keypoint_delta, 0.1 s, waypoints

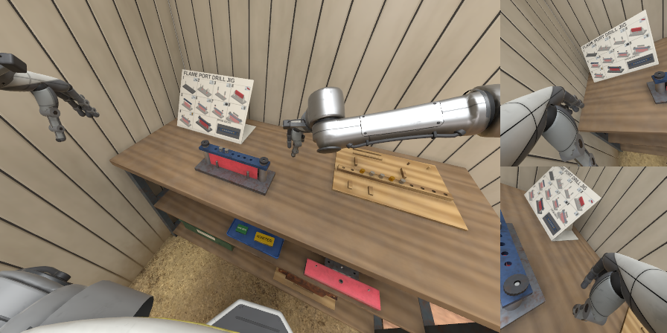R 152 378 484, -1 100 0, -7 0 100, 19, tips 14 26 134, 17 75 135, 7 47 80, -11 43 71. L -458 227 400, 0 100 0, 12 0 -99, 104, tips 9 10 133, 25 -112 135, 6 -113 135, -11 -113 131. Base. Camera 510, 0 69 72, 100 0 0

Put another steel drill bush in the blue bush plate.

R626512490499501503500501494t500499500i500500500m500500500r500500500 L499500500499500500501500500 B500500500
